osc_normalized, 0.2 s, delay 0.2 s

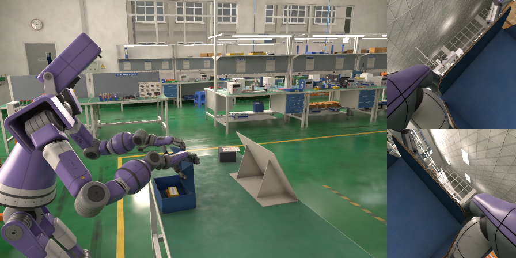R 601 -106 199, 64 10 -77, 67 44 61, 69, tips 21 6 125, 20 90 125, 4 89 125, -13 89 122. L 601 127 199, 64 -10 -76, -66 44 -61, 70, tips 20 -5 124, 21 -90 125, 3 -89 125, -13 -90 122. Base. Camera 273 -1271 691, 28 93 -24, 96 -29 -2

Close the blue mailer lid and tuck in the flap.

[-0.085, 0.007, -0.035, 0.045, -0.088, 0.077, -0.35, -0.012, -0.015, 0.000, 0.006, -0.006, -0.001, 0.000, -0.020, 0.000, 0.000, -0.002, 0.000, -0.086, -0.013, -0.032, -0.051, -0.086, -0.079, -0.13, -0.019, -0.004, -0.001, -0.003, -0.001, -0.001, 0.006, 0.020, 0.000, 0.000, 0.002, 0.000, 0.000, 0.000, 0.000]
